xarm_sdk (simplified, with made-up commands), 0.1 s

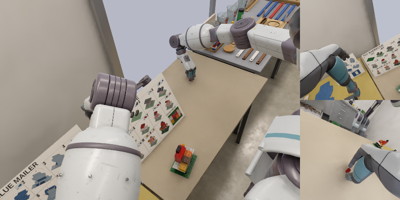R 708 -420 30, -4 2 -100, -86 50 5, 12, tips 21 35 153, 23 80 155, 9 54 93. L 520 328 506, 0 0 -100, -100 0 0, 119, tips 22 14 152, 30 -130 154, 6 -130 154. Base. Camera 109 517 1052, 50 -46 -74, -76 -64 -12
right.set_servo_cartesian([708.2, -420.3, 29.8, 177.3, -0.4, -120.0])
right.set_gripper_position(82)
right.move_thumb(21.1, 35.2, 153.2)
right.move_index(23.1, 79.9, 155.2)
right.move_middle(8.9, 54.5, 92.8)
left.set_servo_cartesian([520.5, 328.2, 505.6, -179.8, 0.2, -90.1])
left.set_gripper_position(850)
left.move_thumb(21.5, 13.5, 151.9)
left.move_index(29.9, -129.7, 153.6)
left.move_middle(5.8, -130.2, 154.5)
base.move(0.0, 0.0, 0.0)

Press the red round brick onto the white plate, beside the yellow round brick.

right.set_servo_cartesian([708.6, -420.7, 27.2, 177.4, -0.4, -120.0])
right.set_gripper_position(34)
right.move_thumb(21.1, 40.2, 153.2)
right.move_index(24.1, 73.9, 155.2)
right.move_middle(8.9, 54.5, 92.2)
left.set_servo_cartesian([520.4, 328.2, 505.6, -179.8, 0.2, -90.1])
base.move(-0.1, 0.0, 0.0)
